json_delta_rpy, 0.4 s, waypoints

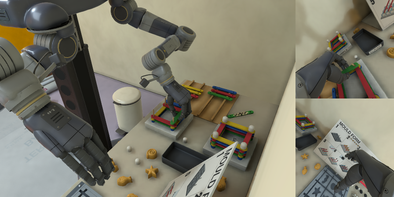R 371 -473 1053, 0 0 -100, 100 0 0, 96, tips 15 -12 123, 21 106 124, 4 106 125, -13 107 122, -28 104 102. L 429 -49 851, 0 0 -100, -98 18 0, 13, tips 14 -32 125, 24 -60 126, 6 -60 125, -10 -40 65, -21 -39 58. Base. Camera 629 -660 1397, -38 72 -58, 90 43 -7

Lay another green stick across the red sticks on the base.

{"right": {"position": {"x": -0.1, "y": 0.0, "z": 0.0}, "rotation": {"roll": -0.1, "pitch": -0.1, "yaw": 0.0}}, "left": {"position": {"x": -0.1, "y": 0.8, "z": -8.6}, "grip": 0.00, "thumb": {"thumb_x": 0.6, "thumb_y": -3.0, "thumb_z": 0.1}, "index": {"index_x": 0.4, "index_y": 2.7, "index_z": 0.1}, "middle": {"middle_x": -0.3, "middle_y": 0.5, "middle_z": -0.8}, "ring": {"ring_x": -0.1, "ring_y": -0.1, "ring_z": -0.1}, "little": {"little_x": 0.4, "little_y": 0.0, "little_z": -0.1}}}
